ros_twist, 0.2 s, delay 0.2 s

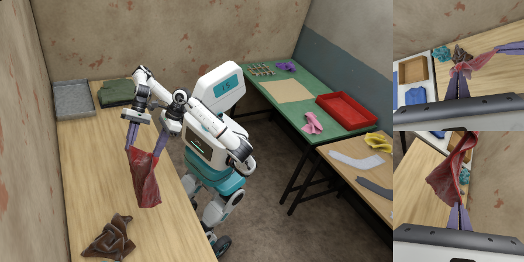R 473 -113 1170, 54 40 -74, 84 -22 49, 4. L 447 64 1268, 44 4 -90, -34 -92 -21, 4. Base. Camera 939 748 2134, -54 -53 -66, -76 64 11

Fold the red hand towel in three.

right_twist: {linear: {x: 0.007, y: 0.002, z: 0.056}, angular: {x: -0.31, y: 0.01, z: 0.07}}
right_gripper: {position: 0.006}
left_twist: {linear: {x: 0.004, y: 0.031, z: -0.005}, angular: {x: 0.34, y: -0.02, z: -0.62}}
left_gripper: {position: 0.000}
cmd_vel: {linear: {x: 0.000, y: 0.000}, angular: {z: 0.00}}
